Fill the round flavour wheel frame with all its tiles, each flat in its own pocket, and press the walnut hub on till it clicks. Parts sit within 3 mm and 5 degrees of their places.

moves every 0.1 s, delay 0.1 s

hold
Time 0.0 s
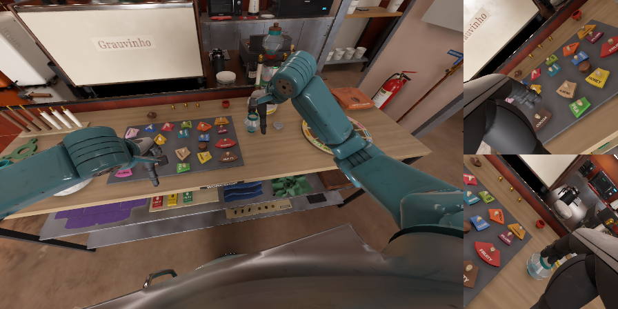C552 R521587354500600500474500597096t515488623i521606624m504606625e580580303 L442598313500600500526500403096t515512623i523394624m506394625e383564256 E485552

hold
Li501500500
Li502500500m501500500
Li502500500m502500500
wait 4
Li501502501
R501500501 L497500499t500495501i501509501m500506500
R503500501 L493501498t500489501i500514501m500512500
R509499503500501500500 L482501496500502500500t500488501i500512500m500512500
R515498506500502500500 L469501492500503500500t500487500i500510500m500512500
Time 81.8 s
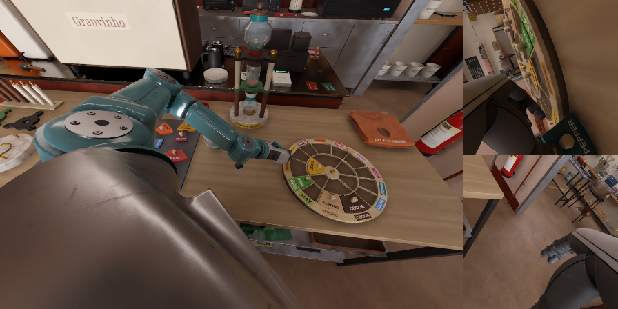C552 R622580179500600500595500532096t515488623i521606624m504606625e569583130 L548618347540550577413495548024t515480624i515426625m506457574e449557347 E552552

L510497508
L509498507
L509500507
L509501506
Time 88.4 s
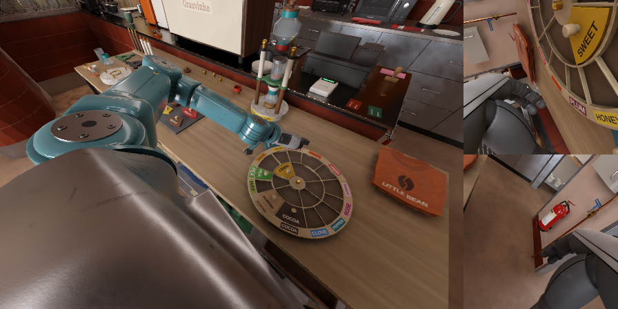C552 R622580179500600500595500532096t515488623i521606624m504606625e569583130 L554607353536556575411497546068t515493624i524411626m506409625e452550349 E552552

L497503506487495503500t500488500i500510500m500512500
L497503507486494503500t500490500i500511500m500512500
L497504507486494503500t500492500i500512500m500512500
L497504507486494503500t500501500i500502500m500501500
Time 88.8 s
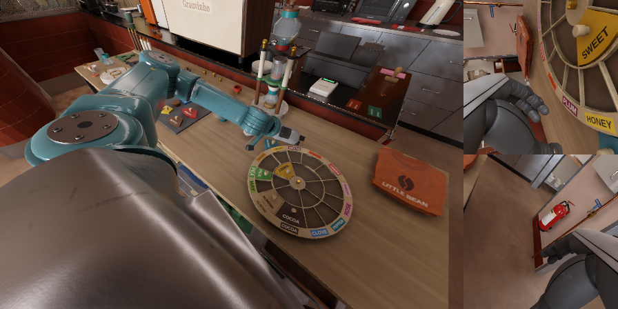C552 R622580179500600500595500532096t515488623i521606624m504606625e569583130 L552609355528571565408501538038t515478624i524425626m506425625e452547350 E552552

L496504508486494503500t501495499i500504499m500503499
L496503507486494503500t500498500i500504500m500505500
L496504507486494504500t500497499i500504499m500503499
L497504507486494504500t500492498i499506499m500505499
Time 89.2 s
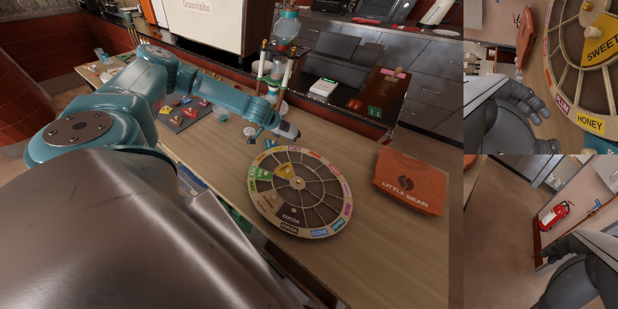C552 R622580179500600500595500532096t515488623i521606624m504606625e569583130 L550611358519584551405504530029t515475624i524432626m506431625e452544350 E552552

L497504507486494503500t500501500i500501500m501500500
L496504507486494503500t500496500i500502500m500503500
L496504508486493503500t500503502i500498501m500500501
L496505508486493503500t500498500i500501500m500502500e507491501
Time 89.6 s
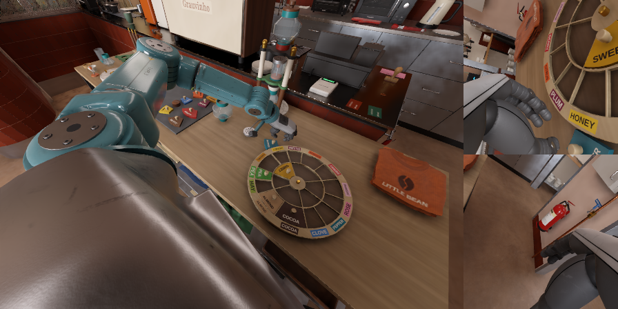C552 R622580179500600500595500532096t515488623i521606624m504606625e569583130 L549613360511593534402504520023t515471624i524434625m506433625e453541350 E552552

L496505508486494503500t500502500i500499500m500500501e508493501
L497504508486494503500i500499500
L496504507486494503500m500499500
L496505506487494503500
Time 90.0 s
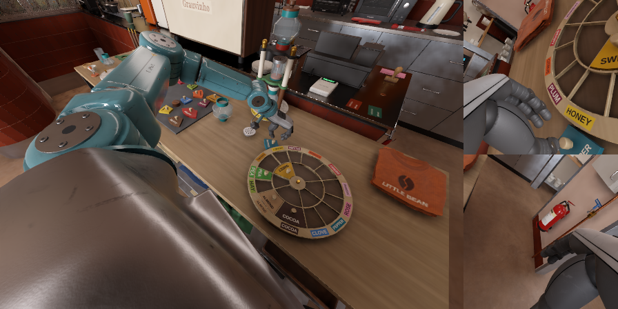C552 R621580179500600500595500532096t515488623i521606624m504606625e569583130 L547615363504599515401503510025t515473624i524433625m506433626e456538351 E552552

L497504505490495503500
L498503504492497502500
L499501503495498501500
hold
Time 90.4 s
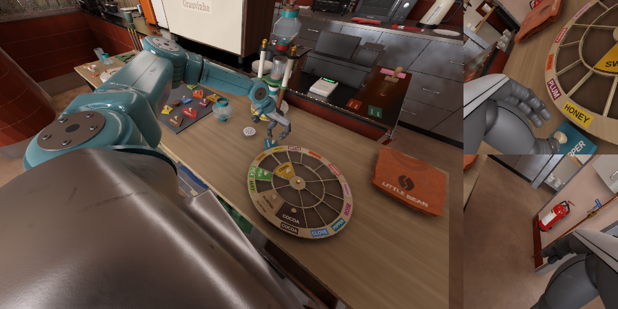C552 R621580179500600500595500532096t515488623i521606624m504606625e569583130 L545616364500600501400500504026t515473624i524433625m506433625e457540351 E552552

hold
hold
L500507500t500496500i500506500m500505500
L499515499t500490500i500510500m500511500
L499519499t500498500i500501500m500501500
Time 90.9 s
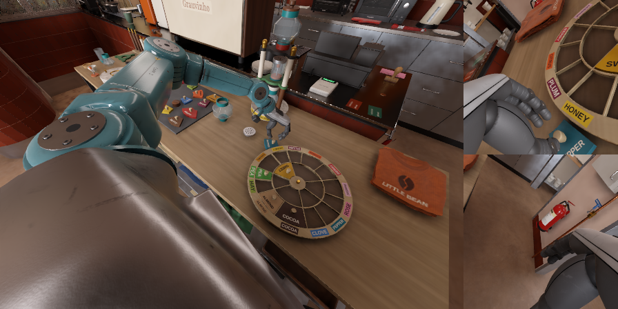C552 R622580179500600500595500532096t515488623i521606624m504606625e569583130 L545617365500600501400500503024t515473624i524434626m506434625e458541351 E552552

L499517500t501494499i500503499m500503499
L500510500t500498500i500504500m500504500
L500504500i500505500m500505500
Lt500501501
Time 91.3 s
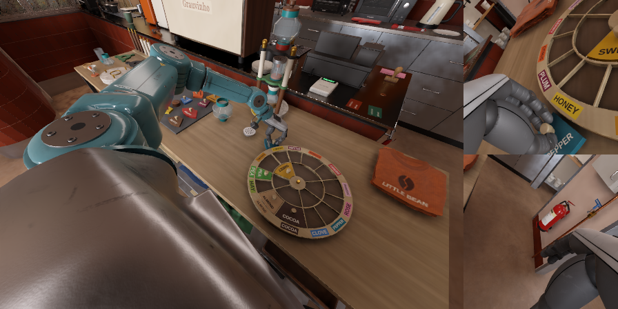C552 R621580179500600500595500532096t515488623i521606624m504606625e569583130 L545624364500600500400500503011t516466624i524440625m507440625e459544351 E552552

Lt500498499i500500499m500500499
Lt501493498i499501499m500501499
L500500500
Lt500493498i499503499m500503499
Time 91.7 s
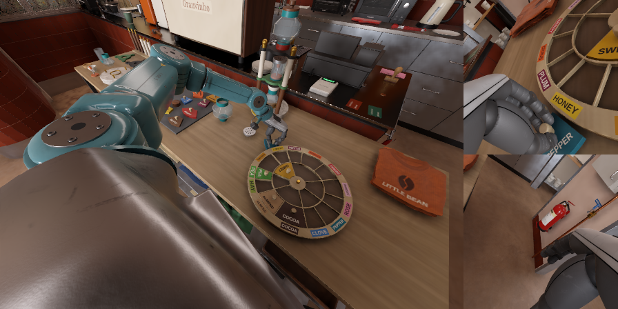C552 R621580179500600500595500532096t515488623i521606624m504606625e569583130 L545624364500600501400500503009t515466624i524442625m507442625e459544351 E552552

hold
hold
L501499500
hold
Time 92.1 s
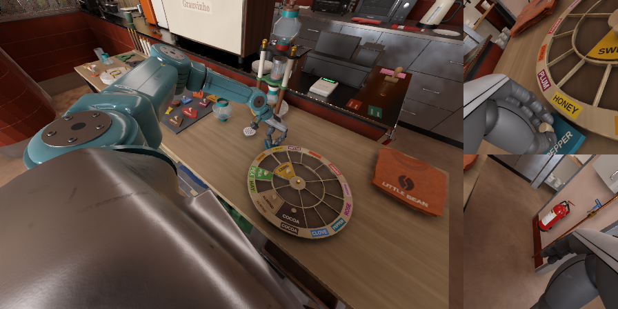C552 R621580179500600500595500532096t515488623i521606624m504606625e569583130 L545624364500600501400500503008t515465624i523442625m507442625e459544351 E552552

hold
hold
L500496500499500500500
L501490500
L505482500500498500500
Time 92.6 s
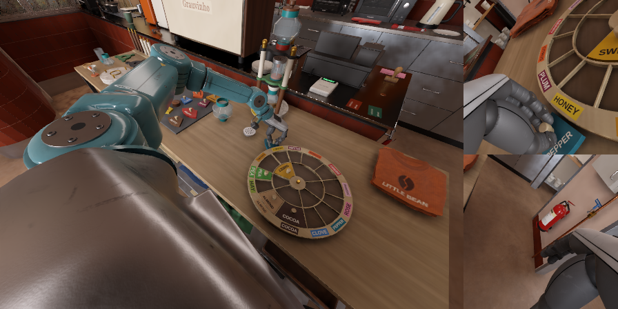C552 R621580179500600500595500532096t515488623i521606624m504606625e569583130 L545623364500600500400500503008t515465624i523442625m507442625e459544351 E552552

L512476499500496500500e506484501
L525473497500491500500
L540474494500485500500
L553479490500479500500
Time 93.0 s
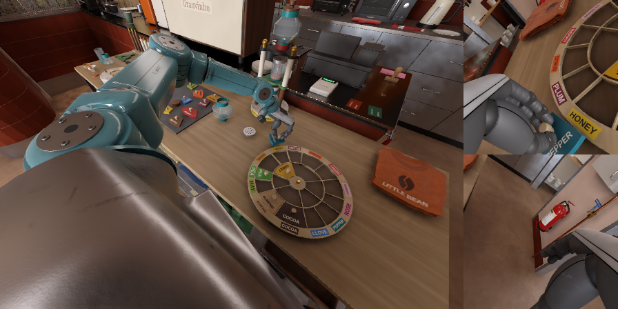C552 R622580179500600500595500531096t515488623i521606624m504606625e569583130 L551614364500600500400500497008t515465624i523442625m507442625e462539351 E552552

L560484487500475500500
L562490482500471500500
L561496477500468500500
L555499471500465500500e565499469
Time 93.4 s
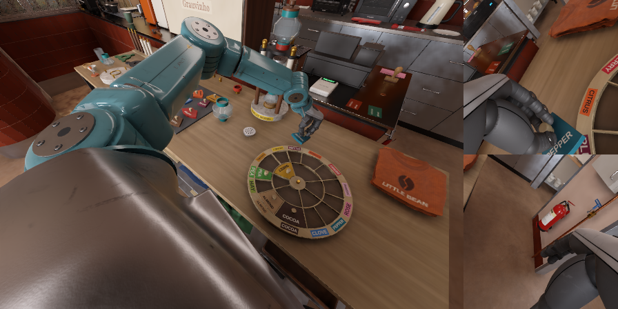C552 R621580179500600500595500531096t515488623i521606624m504606625e569583130 L575607358499600499407499463008t515465624i523442625m507442625e485532347 E552552

L547500467501464500500
L535500462501464499500
L524501457500464499500
L512501453500463500500e540504458
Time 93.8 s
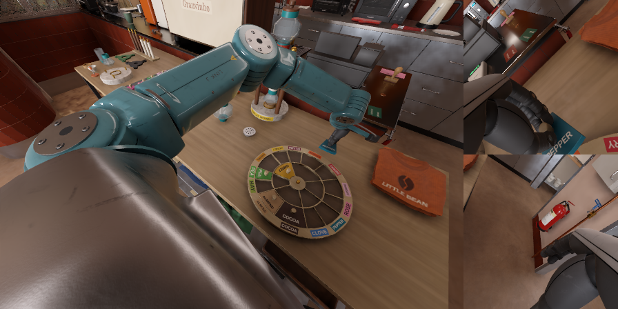C552 R622580179500600500595500531096t515488623i521606624m504606625e569583130 L595607345500600499437499422008t515465624i523442625m507442625e510533333 E552552

L501500448500464500500e535502459
L490500445501465500500e525507466
L480501443500465501500e516519474
L470502442500467501500e510529482
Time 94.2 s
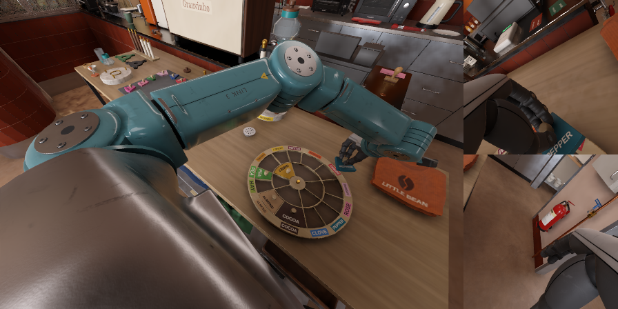C552 R621580179500600500595500531096t515488623i521606624m504606625e569583130 L596607323501600500485500401008t515465624i523442625m507442625e524535317 E552552

L464502443500469501500e506531486
L463507448499473500500
L465512456499478500500
L472516468499484501500
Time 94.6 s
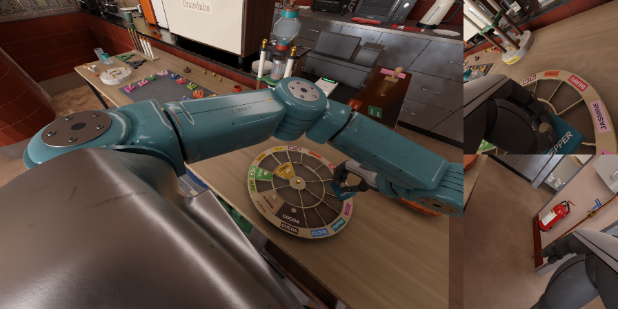C552 R621580179500600500595500532096t515488623i521606624m504606625e569583130 L582608300501600500530500405008t515465624i523442625m507442625e528547310 E552552

L481518480499490501500
L490516490499495501500
L496512496
L499507499
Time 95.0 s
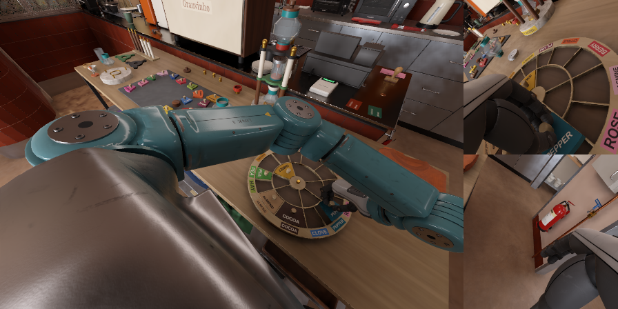C552 R622580179500600500595500532096t515488623i521606624m504606625e569583130 L574614290501600500545500411008t515465624i523442625m507442625e528554307 E552552

L500503500
hold
hold
L500501499500503500500
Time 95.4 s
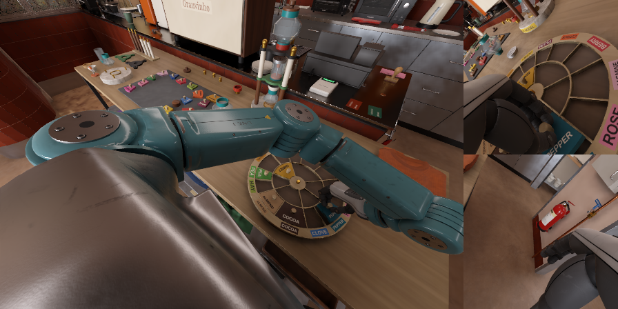C552 R622580179500600500595500532096t515488623i521606624m504606625e569583130 L574616290500600500545500411008t515465624i523442625m507442625e528555307 E552552

L500503499500505500500
L500505499e500498500
L500506500
L501505500
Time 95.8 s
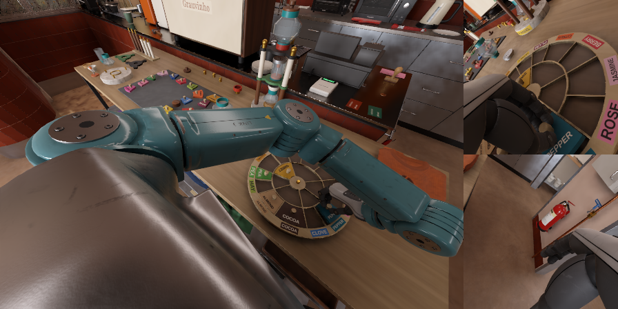C552 R622580179500600500595500531096t515488623i521606624m504606625e569583130 L574618289500600500541500409008t515465624i523442625m507442625e528555307 E552552

L500506500
L500506500
L500505500e499507499
L500504500e498509499
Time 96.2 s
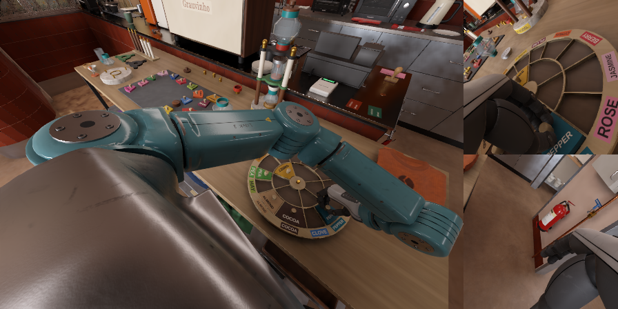C552 R622580179500600500595500532096t515488623i521606624m504606625e569583130 L574620289500600500541500409008t515465624i523442625m507442625e528556307 E552552

L500503500e498508499
hold
hold
L500500500
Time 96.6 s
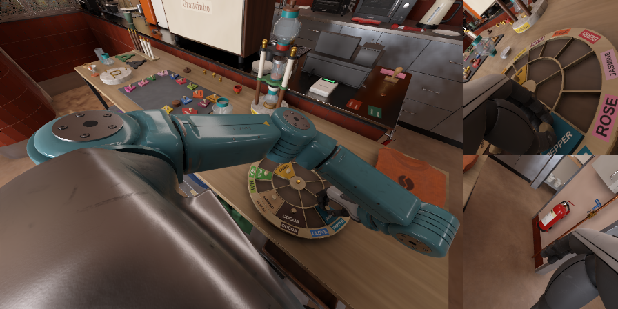C552 R622580179500600500595500532096t515488623i521606624m504606625e569583130 L574621289500600500541500409008t515465624i523442625m507442625e527559306 E552552

hold
Lt500496499i500502500
Lt500498500i500501500m500501500
Lt500501500i500499500m500499500
Lt500501500m500498500
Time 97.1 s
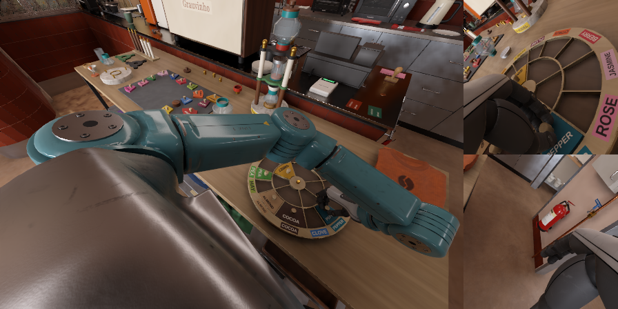C552 R622580179500600500595500532096t515488623i521606624m504606625e569583130 L574621289500600500541500409009t515465624i524442625m507442625e527559306 E552552

Lt500502500i500498500m500498500
Lt500502500i500497500m500497500
Lt500506500i500494500m500493500
Li500494500
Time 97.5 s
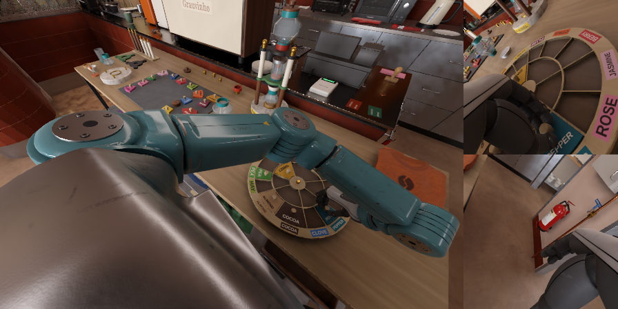C552 R622580179500600500595500532096t515488623i521606624m504606625e569583130 L574621289500600500541500409013t515467624i524439625m507439625e527559306 E552552

hold
Lt500502500
Li500499500
L500499500t500501500
L500498500
